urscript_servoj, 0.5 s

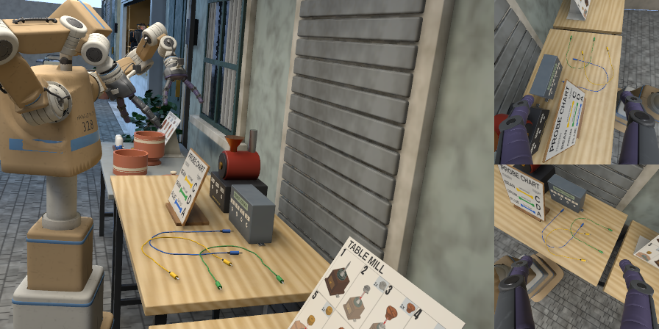R joints 20 125 27 143 -44 35 -134, 288 -260 468, 48 35 -81, 67 -74 7, 126, tips 0 -74 146, 0 74 147. L joints 119 56 -70 114 -84 28 -170, 383 223 475, 33 -50 -80, -87 -48 -6, 126, tips 0 74 146, 0 -73 147. Torso joints 639. Base. Camera 456 -1686 710, 10 97 -23, 99 -8 9
servoj([0.3530, 2.1763, 0.4777, 2.4944, -0.7733, 0.6100, -2.3384]) # right
rq_move(0) # right
set_thumb([0.000, -0.074, 0.146]) # right
set_index([0.000, 0.074, 0.147]) # right
servoj([2.0849, 0.9766, -1.2264, 1.9820, -1.4630, 0.4938, -2.9696]) # left
rq_move(0) # left
set_thumb([0.000, 0.074, 0.146]) # left
set_index([0.000, -0.073, 0.147]) # left
set_torso([0.639])
set_base([0.000, 0.000, 0.0000])

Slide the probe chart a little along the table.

servoj([0.3526, 2.1764, 0.4775, 2.4949, -0.7732, 0.6092, -2.3383]) # right
servoj([2.3163, 0.8746, -1.6357, 1.8555, -1.3348, 0.6115, -2.4520]) # left
rq_move(69) # left
set_thumb([0.000, 0.056, 0.146]) # left
set_index([0.000, -0.050, 0.147]) # left
